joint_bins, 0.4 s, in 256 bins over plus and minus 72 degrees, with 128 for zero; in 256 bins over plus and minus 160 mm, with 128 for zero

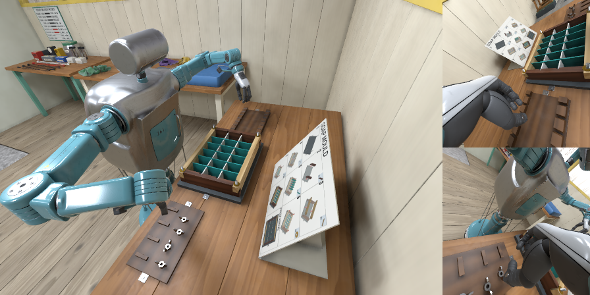R joints 107 76 -90 103 130 -98 -92, 385 -348 133, 0 0 -100, -55 83 0, 16, tips 17 25 107, 17 69 108, 6 43 74. L joints 119 92 -91 127 99 -66 1, 425 335 170, 0 0 -100, -82 57 0, 18, tips 15 -30 124, 21 -63 126, 4 -63 125. Torso joints 214. Base. Camera 726 -631 660, -33 71 -63, 93 37 -7

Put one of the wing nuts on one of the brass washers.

124 140 131 104 124 137 141 41 128 128 128 128 128 128 128 128 128 128 128 128 128 128 128 128 49 128 128 128 128 128 128 128 128 128 128 128 128 128
